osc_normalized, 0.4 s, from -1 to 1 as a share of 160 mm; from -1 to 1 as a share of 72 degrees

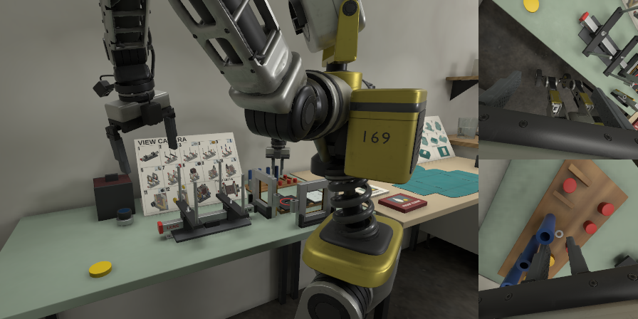R 459 -522 64, 0 0 -100, -92 -40 0, 26. L 322 276 321, 13 -23 -97, -1 -97 23, 110. Base. Camera -161 613 450, 58 -78 -24, -80 -60 -1

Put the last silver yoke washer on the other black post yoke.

[-0.005, -0.001, -0.197, 0.000, 0.000, 0.000, 0.59, 0.000, 0.000, 0.000, 0.000, 0.000, 0.000, -1.00, 0.000, 0.000, 0.000]
